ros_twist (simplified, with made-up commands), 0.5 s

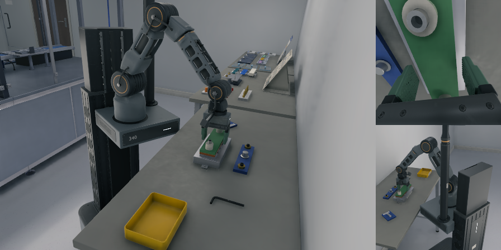R 440 171 68, 1 0 -100, -84 -54 -1, 74. Base. Camera 1076 -477 520, -71 57 -41, 60 79 6

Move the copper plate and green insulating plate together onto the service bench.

twist: {linear: {x: 0.000, y: 0.000, z: -0.024}, angular: {x: 0.00, y: 0.00, z: 0.00}}
gripper: {position: 0.034}
cmd_vel: {linear: {x: 0.000, y: 0.000}, angular: {z: 0.000}}
